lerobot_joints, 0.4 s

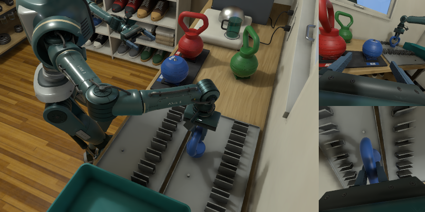R joints 89 73 -95 76 91 -85 -49, 460 -522 964, -1 0 -100, -79 61 1, 25. L joints 12 60 -49 127 -13 0 -122, 392 80 972, 55 -83 -11, -83 -56 -1, 110. Torso joints 428. Base. Camera 189 -1044 1712, 17 67 -72, 97 -24 0
{"right_j1.pos": 89.2, "right_j2.pos": 72.6, "right_j3.pos": -94.5, "right_j4.pos": 76.2, "right_j5.pos": 91.2, "right_j6.pos": -85.4, "right_j7.pos": -48.7, "right_grip.pos": 22, "left_j1.pos": 12.0, "left_j2.pos": 60.1, "left_j3.pos": -49.2, "left_j4.pos": 126.9, "left_j5.pos": -13.0, "left_j6.pos": 0.5, "left_j7.pos": -121.7, "left_grip.pos": 100, "t1.pos": 428.3, "forward.pos": 0.0, "left.pos": 0.0, "turn_left.pos": 0.0}

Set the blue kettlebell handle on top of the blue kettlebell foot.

{"right_j1.pos": 97.0, "right_j2.pos": 71.4, "right_j3.pos": -92.6, "right_j4.pos": 82.1, "right_j5.pos": 95.7, "right_j6.pos": -93.7, "right_j7.pos": -41.6, "right_grip.pos": 0, "left_j1.pos": 11.4, "left_j2.pos": 60.2, "left_j3.pos": -48.6, "left_j4.pos": 126.9, "left_j5.pos": -13.1, "left_j6.pos": 0.8, "left_j7.pos": -121.8, "left_grip.pos": 100, "t1.pos": 428.8, "forward.pos": -0.1, "left.pos": 0.1, "turn_left.pos": 0.0}
